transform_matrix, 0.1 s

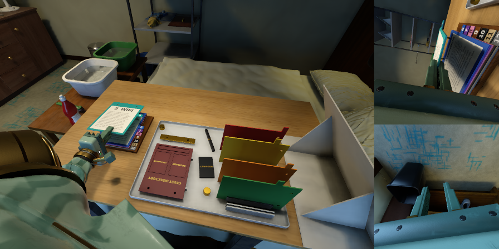R 23 -442 456, 10 -41 -91, 79 59 -18, 30. L 287 547 882, 88 47 -12, -11 -6 -99, 2. Base. Head 39 46. Camera 134 51 1361, 54 44 -72, 63 -78 0
right matrix: -0.610 0.786 0.101 0.023 0.693 0.591 -0.413 -0.442 -0.384 -0.182 -0.905 0.456; gripper: 0.030
left matrix: 0.471 -0.105 0.876 0.287 -0.882 -0.058 0.467 0.547 0.002 -0.993 -0.120 0.882; gripper: 0.002
base: 0.000 0.000 0.000
head: 0.681 0.802

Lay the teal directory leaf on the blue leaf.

left matrix: 0.463 -0.112 0.879 0.288 -0.886 -0.050 0.460 0.546 -0.007 -0.992 -0.122 0.880; gripper: 0.000
head: 0.679 0.803
